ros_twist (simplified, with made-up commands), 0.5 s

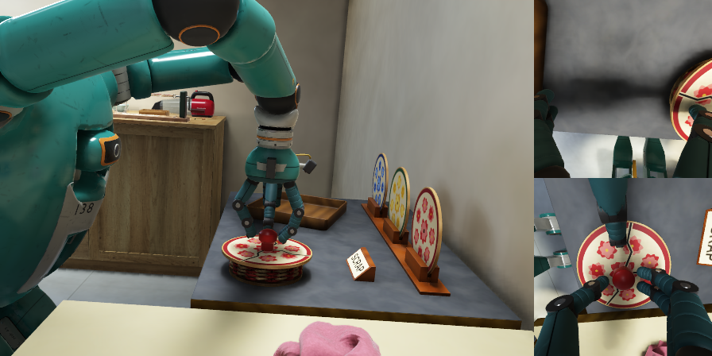R 464 -44 75, -1 1 -100, 100 -3 -1, 38, tips 0 -28 145, 12 27 147, -12 27 147. L 463 104 51, -1 6 -100, 0 -100 -6, 126, tips 0 95 132, 12 -94 134, -12 -94 134. Base. Camera 486 -883 338, -3 98 -20, 100 5 6

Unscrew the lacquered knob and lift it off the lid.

right_twist: {linear: {x: 0.000, y: -0.001, z: -0.006}, angular: {x: 0.00, y: 0.00, z: 0.00}}
right_gripper: {position: 0.010}
right_thumb: {thumb_x: 0.000, thumb_y: 0.015, thumb_z: 0.000}
right_index: {index_x: 0.000, index_y: -0.014, index_z: 0.000}
right_middle: {middle_x: 0.000, middle_y: -0.014, middle_z: 0.000}
left_twist: {linear: {x: -0.002, y: 0.001, z: -0.012}, angular: {x: 0.00, y: 0.01, z: 0.00}}
left_gripper: {position: 0.126}
left_thumb: {thumb_x: 0.000, thumb_y: 0.000, thumb_z: 0.000}
left_index: {index_x: 0.000, index_y: 0.000, index_z: 0.000}
left_middle: {middle_x: 0.000, middle_y: 0.000, middle_z: 0.000}
cmd_vel: {linear: {x: 0.000, y: 0.000}, angular: {z: 0.000}}
